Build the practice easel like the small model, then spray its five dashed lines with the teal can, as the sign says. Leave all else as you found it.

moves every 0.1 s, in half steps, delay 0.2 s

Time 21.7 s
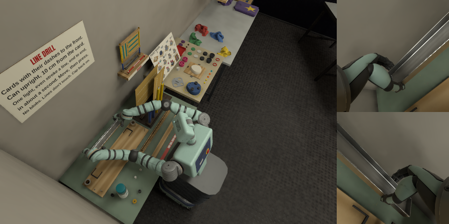C557 R431840440499600500412499548045t513508604i518565605m504566605e525788451 L391839368498600501588502452045t513491605i518434606m503434605e471835367

L504494499e516418550
Le515412539
Le511410526
Le509412513
L504494502e505446504
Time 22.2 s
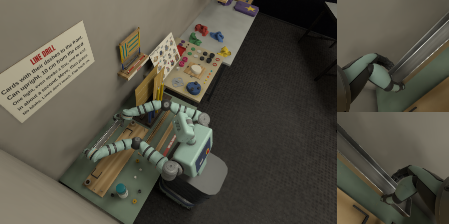C557 R431840440499600500412499548045t513508604i518565605m504566605e525788451 L391839368498600501588502452045t513491605i518434606m503434605e476814383

Le500482500
hold
L503496500
hold
R510498490 L510498490
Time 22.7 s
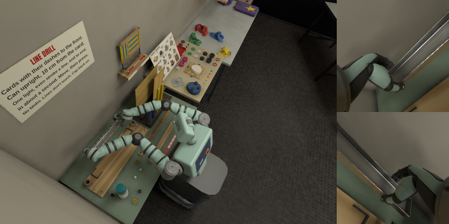C557 R431840440499600500412499548045t513508604i518565605m504566605e525788451 L391839368498600500588502452045t513491605i518434606m503434605e477801385

R520508469t502520497i499487497 L519508467
R528518449 L527520447
R531522437500500497500 L531526437
R530524435 L532526434500498497500
R530526435499498498500 L532526434
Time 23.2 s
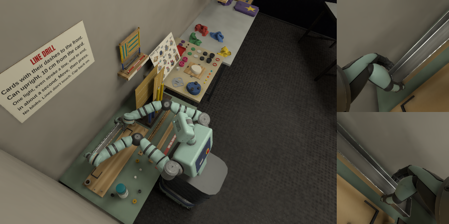C557 R435844432499600501412499548045t513508604i518565605m504566605e525787450 L395843360498600500588502452045t513491605i518434606m503434605e477802385

R529528443 L529530441e485508481
R523534460 L522536458
R514538475 L514536475499500498500
R508534490499500498500 L508532490
R506522498 L504522499
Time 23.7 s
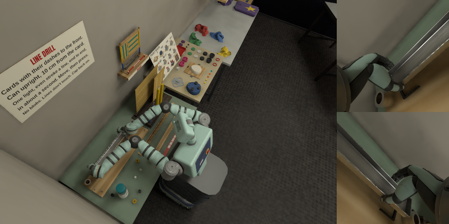C557 R441853417500600501412499547045t513508604i517565605m504565605e524787445 L402853345499600501588501453045t513491605i518434606m503434605e474804381

R504506502 L504508502
hold
hold
R504496499
L503498500
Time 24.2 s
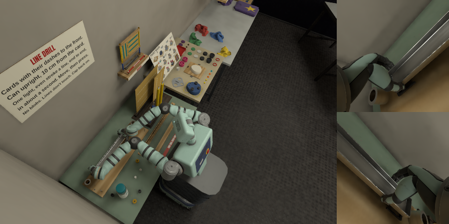C557 R442858417500600500412500547045t513508604i517565605m504565605e523790445 L402858344500600500588500453045t513491605i518434606m503434605e473808381

R503500500504500499500 L504506499503498500500
R504502502 L507510500504498499500
R504504499502500499500 L504510499
R504504499 L502506499
R502502496 L500500497
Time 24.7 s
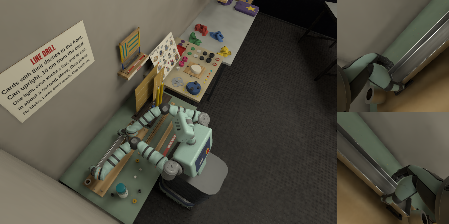C557 R442859417501600502412500547045t513508604i517565605m504565605e523791444 L403860344500600502588501453045t513491605i518434606m503434605e473809381

R499500496 L501498494
R502502499498500501500 L502498496498500501500
R504504499
R504506499497500502500 L503498500497500502500
R503506500
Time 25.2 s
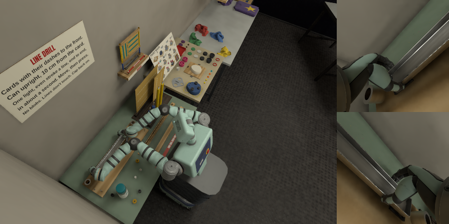C557 R441861416501600502412500547045t513508604i517565605m504565605e522792443 L402862343500600502588500453045t513491605i518434606m503434605e473810380

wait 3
R504496499t501513499i500492499m500496499 Lt501487499i499508499m500504500
Rt500502500i500499500m500499500 Lt500498500i500501500m500501500
Rt500499500i500501500m500501500 Lt500501500i500499500m500499500
Rt500498500i500501500m500502500 Lt500501500i500498500m500499500
Rt500498500i500502500m500502500 Lt500502500i500498500m500498500
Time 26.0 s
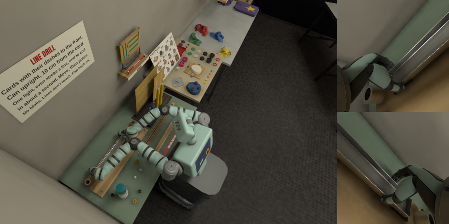C557 R441862416500600500412500547046t513507604i517566605m503566605e522793444 L402862344500600500588500453046t513492605i518434606m504433606e473811380

Rt500498500i500502500m500503500 Lt500502500i500497500m500497500
Rt500494500i500509500m500509500 Lt500507500i500492500m500492500
Rt500494500i500511500m500511500 Lt500507500i500490500m500490500
Rt500496500 Lt500505500
Rm500504500
R503490500 L503488500
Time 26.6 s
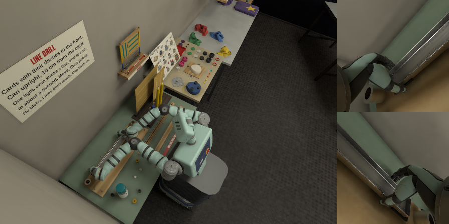C557 R441862416500600500412500547060t513501605i517574605m503574606e522793444 L402862343500600500588501453060t513499605i518426606m503426606e473811380

R503472500 L503464500
R504454502498502501500 L502440503498500501500t500499500
R505438504496502505500 L500420510495498503500
R505430504493506507500 L496408515489496505500e513458515
R505426507488510511500 L490402521486494508500
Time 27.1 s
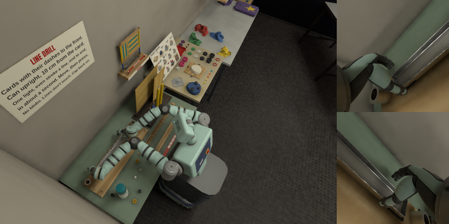C557 R441857416500600500412500547066t513500604i517579605m503579606e523790444 L402855344499600500588501453066t513501605i518422606m503421606e473807381

R504426509483512514500 L488402525484494509500
R505430511483514517500 L488402528484494509500
R505430511483514517500 L487400526485492510500
R505430511483512517500 L488400525485492510500
R505430511484514516500 L488402525485494510500e510472503
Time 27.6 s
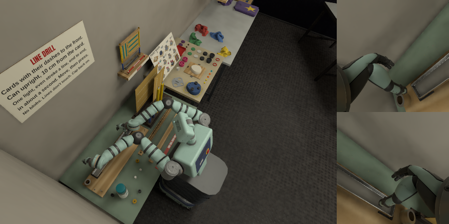C557 R441838418488599489417496555066t513500604i517579605m503579606e527779451 L399830349493599487591501458066t513500605i518422606m503421606e479797386

R506430508483514514500 L488402525485494510500e507470500
R506432508483512514500 L488404525485494510500e502476496
R504440509483512514500 L490412524484494509500e500480493
R503452508488510511500 L492430520489494508500
R504472502495504506500 L497462510
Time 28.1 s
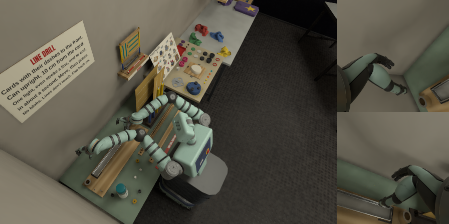C557 R441820420471593476425494566066t513500604i517579605m503579606e533772458 L394804355486595472593503464066t513500605i518422606m503421606e481788387

L503488500498500501500
hold
L503498500
hold
hold
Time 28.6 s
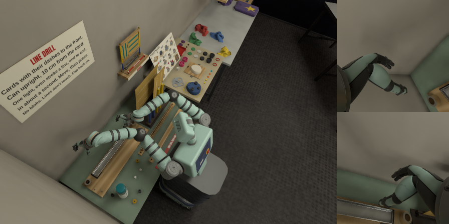C557 R441814420465590472429494570066t513500604i517579605m503579606e535769459 L393794358484593467594504466066t513500605i518422606m503421606e482786386

R504496502
hold
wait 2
R503488500 L504488499
R504474499501500502500e501490494 L506474498501500502500e494498487
R506460498e506472488 L508458497e493492480
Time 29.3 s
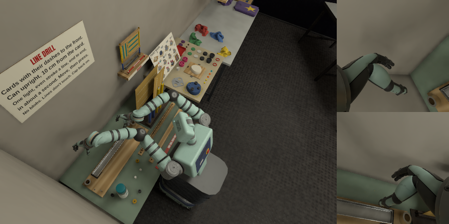C557 R441814421465590472428494570066t513500604i517579605m503579606e535769459 L393795358484593467594504466066t513500605i518422606m503421606e482786386

R509450496e509458481 L509448496e497476475
R508448497e509458481 L508446497e496470473
R503448500e507462483 L503448500501500502500e498468472
R501454502e506466484 L501456502e500468476
R501454502e507462483 L501454502e502462474
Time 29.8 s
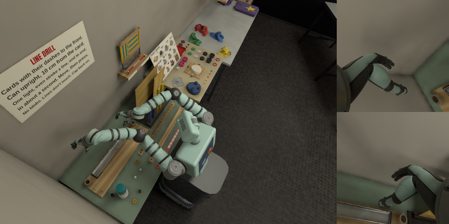C557 R442802420465590473428493570066t513500604i517579605m503579606e538759456 L394783357483593467594505466066t513500605i518422606m503421606e481779381

R503456500e507464483 L503454500e502462474
R504456502e506468484 L504456499e503462476
R503458500e504470485 L504458502e503462476
R503458500e505468482 L501456502e503458476
R502462503e504470485 L503462500e501462477
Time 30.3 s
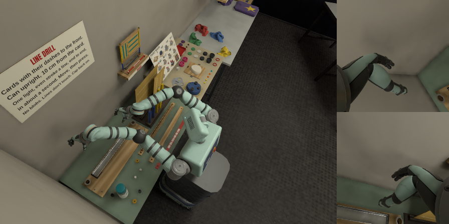C557 R442790420465590473428493570066t513500604i517579605m503579606e541748451 L394771357483593468594506466066t513500605i518422606m503421606e483769375

R502462503e504472485 L503462500e501464477
R503460500e503470483 L502460503e501458477
R503460500e503470483 L504460502499500498500e503458476
R503462500e503472483 L504460502e500458476
R502470503e500478486 L501470502e500466478
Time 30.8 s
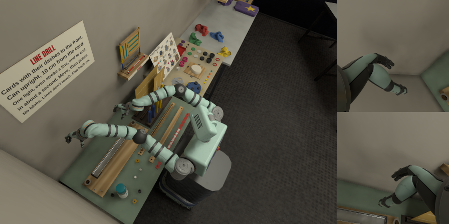C557 R442780420465590473428493570066t513500604i517579605m503579606e543738447 L393761357483593468594506466066t513500605i518422606m503421606e484757370

R502480503e499482488 L501480502e500474483
R501492502e496494491 L501492502
hold
hold
hold
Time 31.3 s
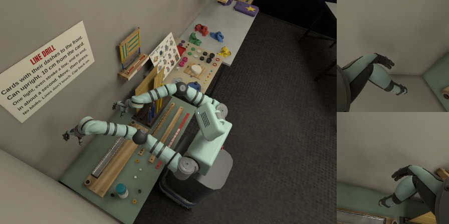C557 R441773420465590473428493570066t513500604i517579605m503579606e543731444 L393754358483593467594505466066t513500605i518422606m503421606e485749366

L506492501
hold
R507500495494500499500
R507514478482500498500
R510532454462498498500e493522507
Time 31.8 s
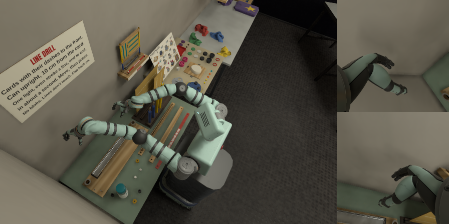C557 R441774420465590473428493570066t513500604i517579605m503579606e543731444 L392755358484593467594505466066t513500605i518422606m503421606e485750366

R514544429441498495500e494534516
R523546408419502493500e490548524
R532540392399508488500e496560532
R537522386379516480500e494574533
R539496395360524471500e500584539
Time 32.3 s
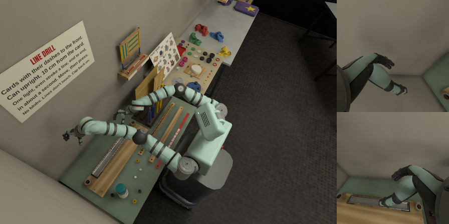C557 R443783404468570436429527565066t513500604i517579605m503579606e542738447 L392755358483593467594505466066t513500605i518422606m503421606e485749366

R535472422346534461500e507592541
R527456459336542451500e514600541
R519454503330550438500
R512470548327554428500
R508500585328556422500
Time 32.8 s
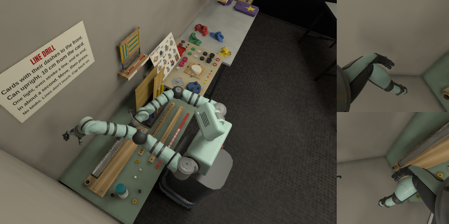C557 R451778380449470419460591491066t513500604i517579605m503578606e543758457 L392755358483593467594505466066t513500605i518422606m503421606e485749366

R513538606333556419500e546620527
R528574610341558416500e551608520
R546600600352558418500e555600515
R565616582367556422500e558590510
R580616559385552427500e558580506
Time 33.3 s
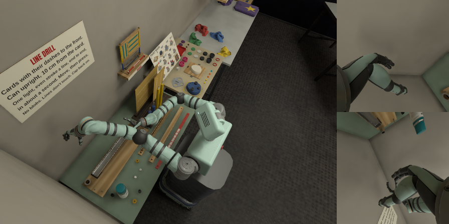C557 R454788408405498533467501405066t513500604i517579605m503578606e557792467 L392755358484593467594505466066t513500605i518422606m503421606e484749366

R588604539401548432500e556568503
R589590523419542440500e552556500
R586572511437536449500e545544498
R574554504453528457500
R557536501465520468500
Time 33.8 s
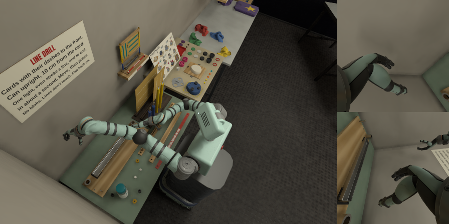C557 R474817420445578530422464449066t513500604i517579605m503578606e569807468 L393755358483593467594505466066t513500605i518422606m503421606e484749366

R540520501478514479500
R520508501490506490500
hold
hold
hold
